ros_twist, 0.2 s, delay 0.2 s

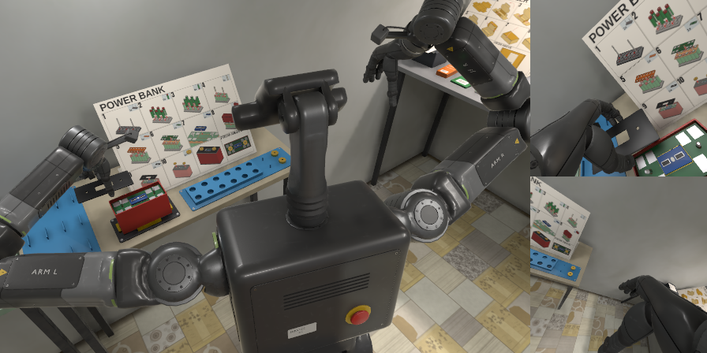R 359 -298 339, 0 0 -100, 100 0 0, 96, tips 15 -12 123, 21 106 124, 4 106 125, -13 107 122, -28 104 102. L 464 396 123, 1 1 -100, -95 -32 -1, 60, tips 15 -6 125, 24 -80 125, 6 -81 125, -10 -41 63, -21 -40 57. Base. Camera -308 160 761, 71 -18 -67, -27 -96 -2

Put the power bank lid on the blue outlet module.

right_twist: {linear: {x: -0.001, y: -0.002, z: 0.000}, angular: {x: 0.00, y: 0.00, z: 0.00}}
right_gripper: {position: 0.096}
right_thumb: {thumb_x: 0.000, thumb_y: 0.000, thumb_z: 0.000}
right_index: {index_x: 0.000, index_y: 0.000, index_z: 0.000}
right_middle: {middle_x: 0.000, middle_y: 0.000, middle_z: 0.000}
right_ring: {ring_x: 0.000, ring_y: 0.000, ring_z: 0.000}
right_little: {little_x: 0.000, little_y: 0.000, little_z: 0.000}
left_twist: {linear: {x: -0.062, y: -0.122, z: -0.036}, angular: {x: 0.00, y: 0.00, z: 0.00}}
left_gripper: {position: 0.045}
left_thumb: {thumb_x: 0.000, thumb_y: 0.000, thumb_z: 0.000}
left_index: {index_x: 0.000, index_y: 0.000, index_z: 0.000}
left_middle: {middle_x: 0.000, middle_y: 0.000, middle_z: 0.000}
left_ring: {ring_x: 0.000, ring_y: 0.000, ring_z: 0.000}
left_little: {little_x: 0.000, little_y: 0.000, little_z: 0.000}
cmd_vel: {linear: {x: 0.000, y: 0.000}, angular: {z: 0.00}}
